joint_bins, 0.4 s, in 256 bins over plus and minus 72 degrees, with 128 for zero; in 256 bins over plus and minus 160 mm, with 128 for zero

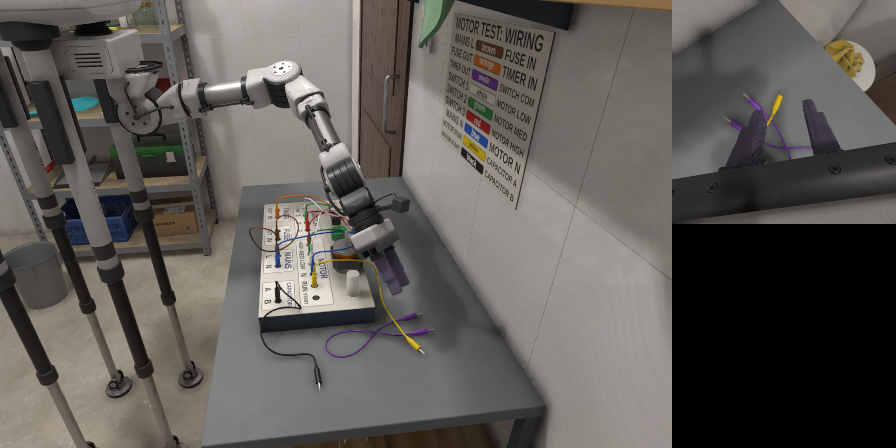R joints 1 101 112 82 -77 -36 110, 782 -485 129, 38 -53 -76, -51 -81 30, 40. Torso joints 673. Base. Camera 595 -1120 636, 9 86 -50, 99 -11 -1

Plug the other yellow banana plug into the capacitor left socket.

130 119 133 117 120 144 187 92 128 128 128 128
